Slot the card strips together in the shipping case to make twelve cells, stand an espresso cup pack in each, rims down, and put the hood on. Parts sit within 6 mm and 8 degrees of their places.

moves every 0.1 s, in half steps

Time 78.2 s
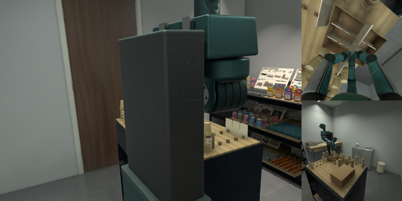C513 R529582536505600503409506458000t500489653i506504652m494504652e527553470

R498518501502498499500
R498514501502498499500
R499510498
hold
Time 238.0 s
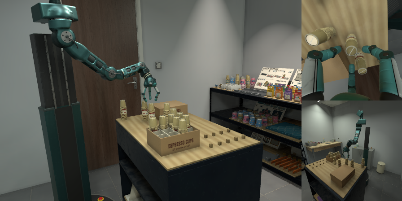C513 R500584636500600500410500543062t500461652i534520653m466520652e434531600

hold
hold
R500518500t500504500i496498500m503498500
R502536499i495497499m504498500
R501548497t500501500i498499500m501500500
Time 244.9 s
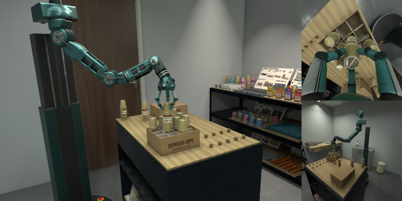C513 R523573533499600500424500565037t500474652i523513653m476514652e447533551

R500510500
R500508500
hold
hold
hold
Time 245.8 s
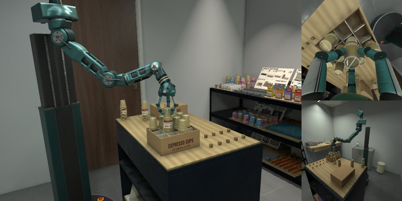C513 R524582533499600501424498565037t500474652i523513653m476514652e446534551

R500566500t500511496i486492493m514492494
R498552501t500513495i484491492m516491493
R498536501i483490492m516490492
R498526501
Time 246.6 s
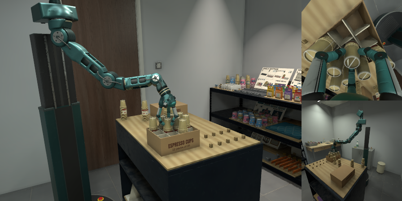C513 R524596533499600501424499565037t500474652i523513652m476514652e445536551

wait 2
Rt500505499i494497498m506496498
Rt500501500i500500501m501500500
Rt500499500i501500500m499500500
Rt500498500i501501500m499501500
Rt500498499i502501499m498501499
Rt500497499i502501499m498501499
Rt500494500i505503500m495503500
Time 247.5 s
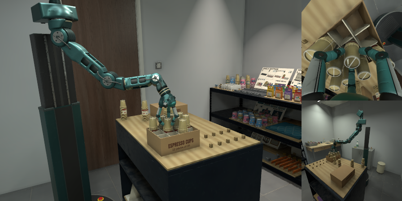C513 R524596533499600501424499565043t500471652i526515652m473515652e445536551

Rt500495500i504502500m497502500
hold
hold
hold
hold
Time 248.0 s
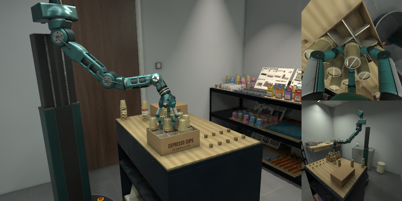C513 R524596533499600501424499565052t500466652i530517653m470517652e445536551

R499480503t500495500i504503500m496503500
R496458506
R487440521500496500500
R476436539500490500500
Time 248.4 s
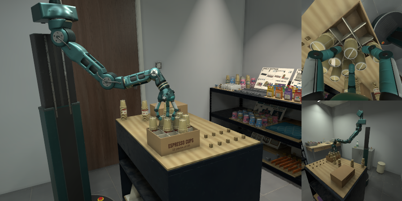C513 R522587536499600501422499563061t500461652i534519653m466519652e444537552

R461450565500480500500
R450470585501472502500
R442490598499468503500
R440498601501468502500
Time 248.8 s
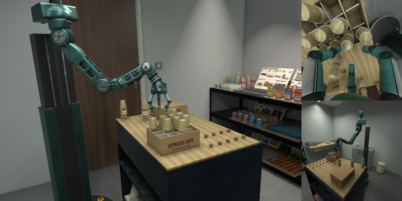C513 R513581551499600500413499549062t500461652i534520653m466520652e436544558

R440502601501468502500
R440500601500468500500
R440500601500468500500
R440500601501468502500
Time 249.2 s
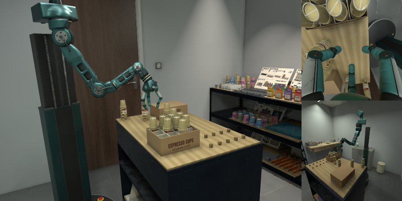C513 R499581575500600500403500525062t500461652i534520653m466520652e425550566

R440500601501470502500
R441502600501470502500
R441502600503468501500
R440500601503468501500
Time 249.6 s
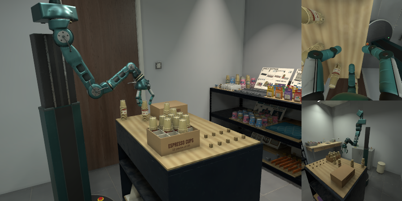C513 R487581596500600500400500503062t500461652i534520653m466520652e417553571

R440500601500470500500
R441500600500470500500
R442498602503468501500
R441498600503468501500
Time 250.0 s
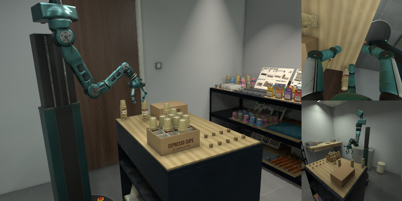C513 R475581617500600500402500481062t500461652i534520653m466520652e412554577

R440500601501470502500
R440500601500470500500
R441500600502470499500
R441500600503468501500
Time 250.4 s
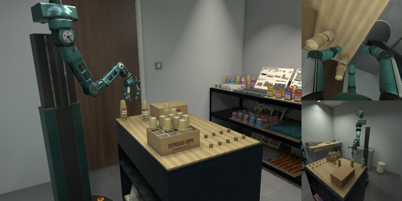C513 R463581638500600499408500460062t500461652i534520653m466520652e409553585

R441498600503468501500
R441498600503468501500
R441500600500470500500
R442500596500472500500
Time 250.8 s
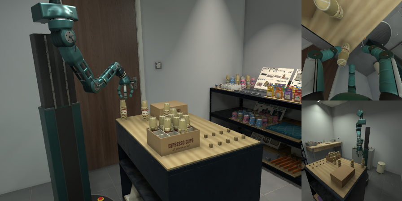C513 R450581659500600499420500440062t500461652i534520653m466520652e407549594

R449500584502474499500
R460502568503478501500
R475508542503486501500
R487514519
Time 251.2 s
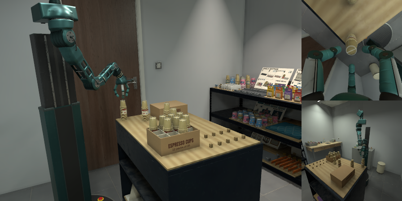C513 R443582671500600500429500430062t500461652i534520653m466520652e405545602

R495514504
R500506500500500500500
hold
hold
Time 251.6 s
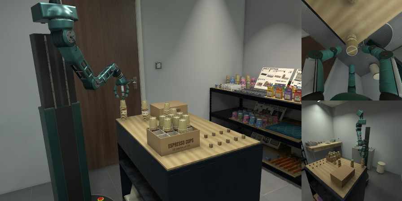C513 R443583672500600500429500430062t500461652i534520653m466520652e405546602

hold
R500518500
R500538500t500502500i497498500m502499500
R499550498i497498499
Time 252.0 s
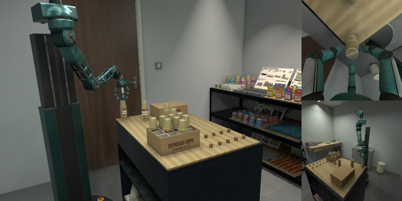C513 R443588672500600500429500430060t500462652i533519653m467519652e404546601

R500550500t500506499i492495498m508496499
R500544500t500503500i499499500m502499500
R499534498t500505499i494497499m505497499
R499518498t500499501i502501501m499501501
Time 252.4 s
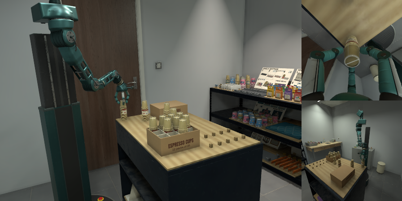C513 R443597671500600500429500430049t500467652i528516652m471516651e404547599

hold
hold
Rt500503500i498499500m502499500
R500500500t500506500i496498500m504497500
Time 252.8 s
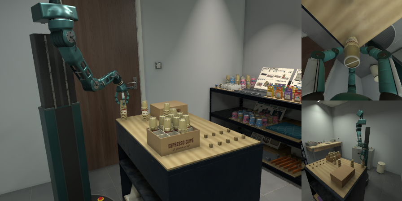C513 R443597671500600500429500430050t500466653i529517652m471517652e404547599

hold
Rt500505500i496498500m504498500
Rt500506500i496498500m504498500
Ri496498500m504498500
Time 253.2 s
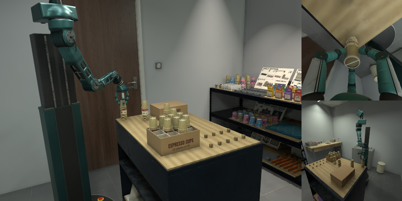C513 R443597671500600500429500430041t500472653i525515652m475515653e404547599

Rt500502499i498499499m503498499
Rt500507497i491495496m509495496
Rt500512495i485492493m515491493
Rt500513494i484491492m517490492
Rt500513495i484491493m516491493
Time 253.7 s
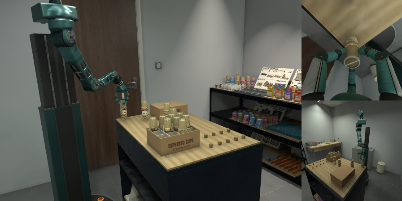C513 R443597671500600500429500430037t500474652i524514652m476514652e404547599

hold
hold
R500476500
R500450500
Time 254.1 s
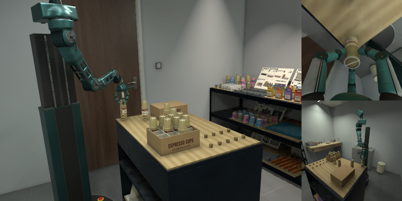C513 R443594671500600500428500430037t500474652i524514651m476514652e404547599

R501418502
R500400500
R500386500
R502382499
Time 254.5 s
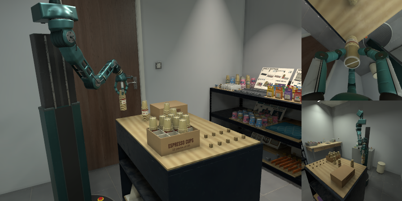C513 R443573671500600501429501430037t500474652i524514651m476514652e405544603

R501382497
R505388491
R516412467498508501500
R530442439498518501500
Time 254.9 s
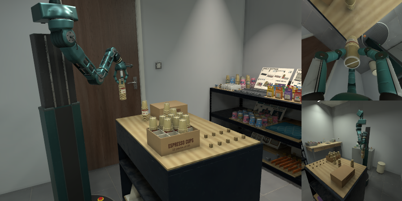C513 R445553667500600500426500433037t500474652i524514651m476514652e410538610

R542472412498526501500
R549490398501528502500
R551500392498530501500
R551502392498530501500
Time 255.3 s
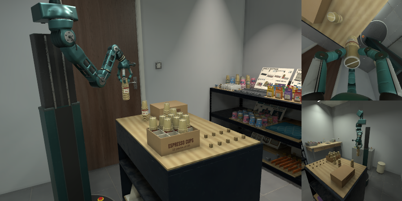C513 R453550649500600501415500447037t500474652i524514651m476514652e414542602

R552502394498530501500
R550502395499528498500
R550500395498528496500
R551500392500530496500
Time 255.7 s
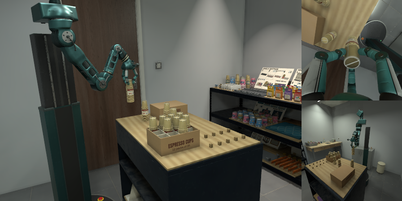C513 R464550627501600501406501465037t500474652i524514651m476514652e419546592

R551500392501530497500
R549500393501528497500
R549500393498528496500
R550500395498530496500
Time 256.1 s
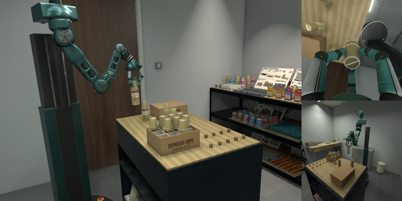C513 R475550602504600502401504488037t500474652i524514651m476514652e423548581

R550500395500530500500
R550500395499530503500
R550500395497530503500
R550500395497530503500
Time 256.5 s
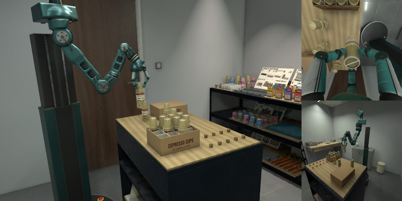C513 R484551583502600501400502508037t500474652i523514651m476514652e429547572

R550500395499530503500
R552500394499530503500
R552500394499530503500i485492494m517491492
R550500395498528501500
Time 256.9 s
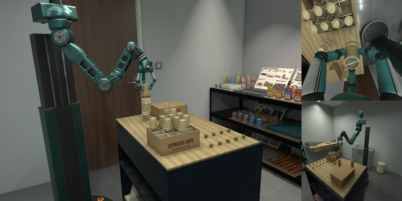C513 R496551558499600501405499531037t500474652i524514651m476514652e436543562

R550500395499528498500
R548500396499530498500
R548500396497530499500
R547506398497528499500
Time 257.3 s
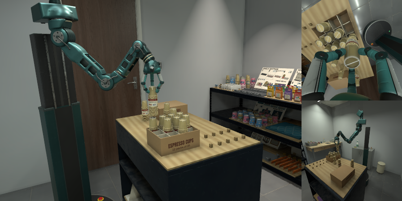C513 R506551536499600501414499550037t500474652i524514652m476514652e442538552

R537532420499522498500
R524560450499514498500
R510576478i484492494m516492493
R502574495
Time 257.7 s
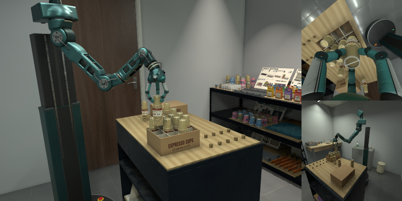C513 R511563526499600501418499558037t500474652i524514652m476514652e442538547

R499560503499500498500
R500542504
R501522502
hold
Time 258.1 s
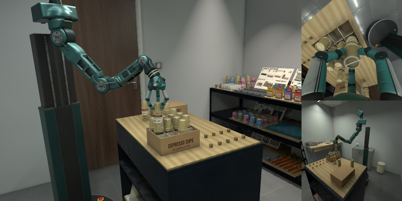C513 R511571527500600500418500558037t500474652i524514652m476514652e438541548

hold
hold
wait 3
R498502501
R496506500
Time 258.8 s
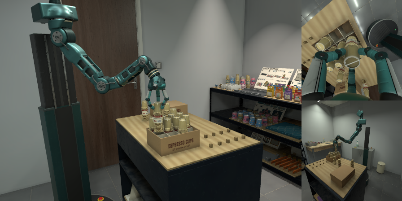C513 R510571527500600500418500558037t500474652i524514652m476514652e438542548

R496508500
R497508499
R497508499
R497508497
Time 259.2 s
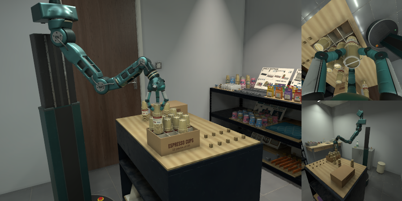C513 R510572527500600500418500558037t500474652i524514652m476514652e437542548

R497508499i484492493m516492493
R500510500
R500508500i484492493m516492493
R500504500i484492493m516492493
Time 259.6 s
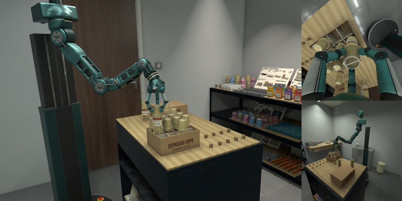C513 R510574526500600500418500558037t500474652i524514652m476514652e436543548

Ri484492493m516492493
Ri484492493m516492493
Ri484492493m516492493
R500512500i484492493m516492493
R501532502499500503500i484492493m516492493
R501554502i484492493m516492493
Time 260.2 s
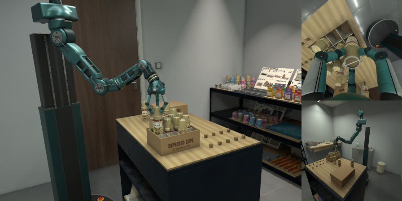C513 R510578526499600500418499558037t500474652i524514652m476514652e435544548

R501570502i484492493m516492493
R500570500i484492493m516492493
R500558500i484492493m516492493
R500544500i484492493m516492493
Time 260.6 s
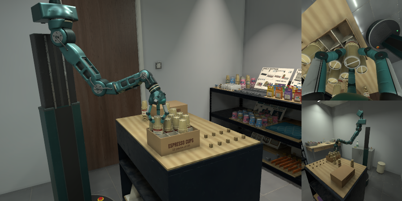C513 R510591527499600500418499558037t500474652i524514652m476514652e433545549

R498532501i484492493m516492493
R500520500i484492493m516492493
R500508500i484492493m516492493
Ri484492493m516492493
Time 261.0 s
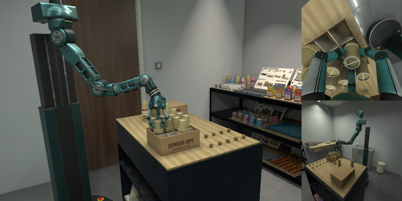C513 R510596527499600500418499558037t500474652i524514652m476514652e432546549

Ri484492493m516492493
Ri484492493m516492493
Ri484492493m516492493
Ri484492493m516492493
Rt500506498i492496497m509496497
Rt500501500i499500500m501500500
Rt500499500i501500500m499500500
Rt500498500i501501500m499501500
Rt500498500i501501500m499501500
Rt500498500i502501500m498501500
Rt500495500i504502500m496503500
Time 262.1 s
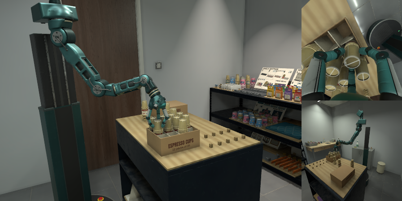C513 R510596527499600500418499558044t500470653i526515652m473515652e432546549

Ri504502500
Rm498501500
Rt500498500
Rt500499500
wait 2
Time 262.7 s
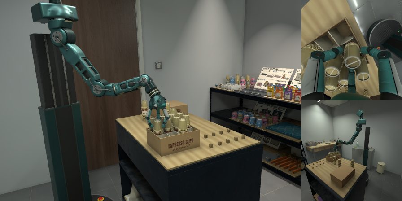C513 R510596527499600500418499558052t500466653i530517652m471517652e432546549

R499480503t500495500i504502500m495503500
R499458507
R497440523500498500500
R493436543500496500500i502501500
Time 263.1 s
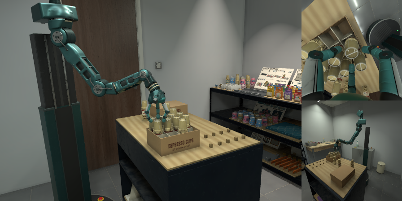C513 R509587530499600500418499557061t500461653i533519652m466520652e432546550

R488450573500490500500
R484470597500484500500
R479488610501482502500
R478496613501482502500
